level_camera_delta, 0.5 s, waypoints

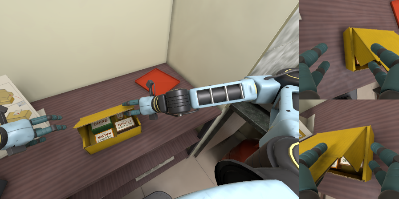R -65 417 334, -68 62 39, 72 47 51, 71, tips 19 -44 131, 19 44 131, -19 45 131, -19 -43 131. L -342 386 215, 14 77 62, 86 -40 30, 71, tips 19 44 131, 19 -44 131, -19 -44 131, -19 44 131. Base. Camera 575, 0 74 68, 100 0 0

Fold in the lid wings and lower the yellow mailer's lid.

R500500500500500500501t500500500i500501500m500500500r500500500 L526451526454508502501t500500500i500500500r500500500 B500500500
